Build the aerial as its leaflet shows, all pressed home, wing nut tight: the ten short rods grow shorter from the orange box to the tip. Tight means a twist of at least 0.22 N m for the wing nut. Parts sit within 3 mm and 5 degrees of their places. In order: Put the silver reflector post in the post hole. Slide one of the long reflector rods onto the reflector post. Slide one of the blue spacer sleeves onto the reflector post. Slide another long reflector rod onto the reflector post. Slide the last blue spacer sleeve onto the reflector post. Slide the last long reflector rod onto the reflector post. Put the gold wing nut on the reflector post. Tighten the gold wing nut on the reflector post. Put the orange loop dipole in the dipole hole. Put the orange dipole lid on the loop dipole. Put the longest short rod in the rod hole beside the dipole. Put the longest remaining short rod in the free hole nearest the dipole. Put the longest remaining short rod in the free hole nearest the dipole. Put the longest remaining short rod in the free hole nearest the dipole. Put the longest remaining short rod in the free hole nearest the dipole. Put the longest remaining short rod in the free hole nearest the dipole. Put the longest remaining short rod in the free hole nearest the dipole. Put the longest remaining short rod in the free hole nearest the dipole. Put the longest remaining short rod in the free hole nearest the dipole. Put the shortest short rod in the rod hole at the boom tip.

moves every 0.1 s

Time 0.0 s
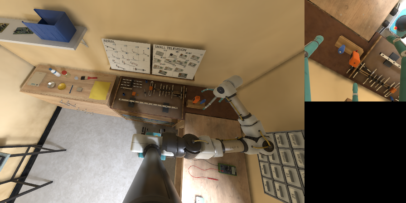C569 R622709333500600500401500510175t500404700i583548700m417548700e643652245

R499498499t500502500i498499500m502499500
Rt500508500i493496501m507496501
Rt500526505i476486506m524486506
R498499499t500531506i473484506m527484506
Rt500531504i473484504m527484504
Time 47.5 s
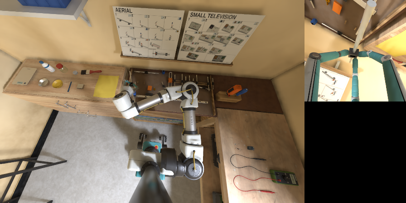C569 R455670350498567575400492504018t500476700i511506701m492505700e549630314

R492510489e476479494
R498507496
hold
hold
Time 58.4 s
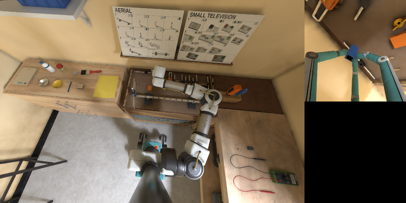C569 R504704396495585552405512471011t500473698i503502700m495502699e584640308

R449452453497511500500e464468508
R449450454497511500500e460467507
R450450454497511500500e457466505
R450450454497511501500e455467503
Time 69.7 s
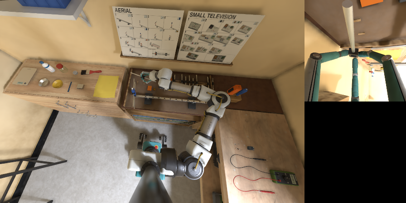C569 R474695386438566541428473436018t500477700i511507701m492504699e594636302

R472445451496523494500
R470449451499526493500
R468454450502529492500
R466460450505531491500e435445505
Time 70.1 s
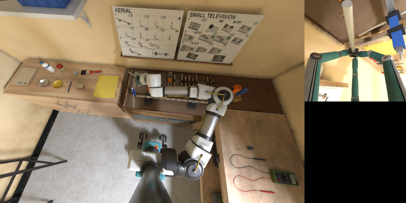C569 R466678370457572555411478460018t500477700i511507701m492504699e584621303

R465469449508533491500e420445503
R465480449512535492500e405451500
R466492451515534494500e397463496
R473504461515528496500
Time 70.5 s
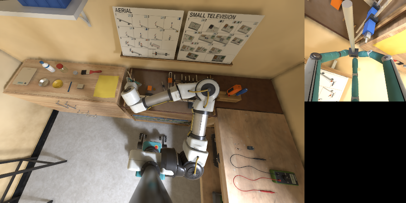C569 R457670355489567574401489495018t500477700i511507701m492504699e555604304

R481511473512520498500
R491511485507511499500
hold
R500501498
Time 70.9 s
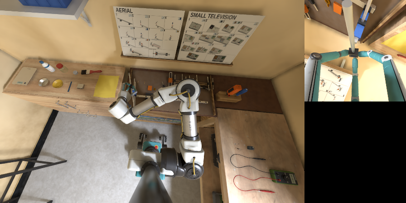C569 R455673349504558581401491512018t500477700i511507701m492504699e538602303

hold
hold
hold
hold
R502508498
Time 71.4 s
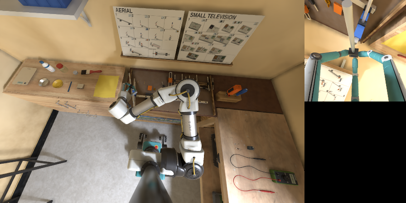C569 R455673349504558581401491512018t500477700i511507701m492504699e537602303

R504516497
R504521497500501499500
R502519498
R499512499
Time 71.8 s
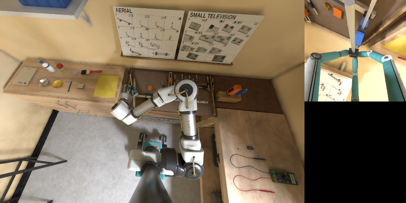C569 R456679348505558581401491512017t500477700i511507701m492504699e536605304

Rt500501499i496496498
Ri495493497m503500501
Rt500502498i494489496m505500500
Rt500505498i494486496m507500500
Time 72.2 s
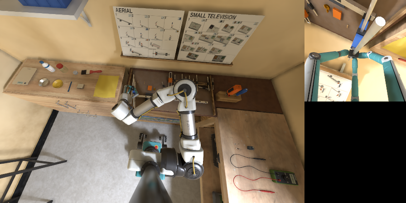C569 R456681348506558581401492513018t500475700i508508700m491504700e536606305

R499500498t500508498i494486496m509500499
R499503498t500510498m509500498
R500506498
hold
